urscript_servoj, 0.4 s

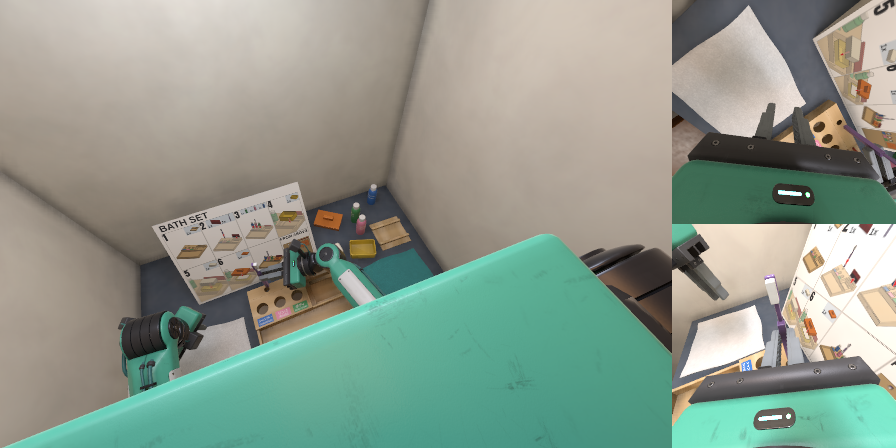R joints -3 -2 -15 87 68 -59 -84, 475 59 149, 25 91 -33, 96 -27 0, 9. L joints -17 4 -2 123 3 -93 50, 375 255 158, 21 0 -98, 70 -69 15, 26. Torso joints 930. Base. Head -21 57. Camera 117 -25 889, 51 -20 -84, -36 -93 0
servoj([-0.0518, -0.0390, -0.2670, 1.5204, 1.1817, -1.0314, -1.4736]) # right
rq_move(233) # right
servoj([-0.3039, 0.0741, -0.0311, 2.1431, 0.0525, -1.6276, 0.8698]) # left
rq_move(195) # left
set_torso([0.930])
set_base([0.000, 0.000, 0.0000])
set_head([-0.3703, 0.9940])

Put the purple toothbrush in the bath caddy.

servoj([-0.0595, -0.0474, -0.2565, 1.4882, 1.2395, -1.0243, -1.5448]) # right
rq_move(255) # right
set_base([0.000, 0.000, -0.0001])
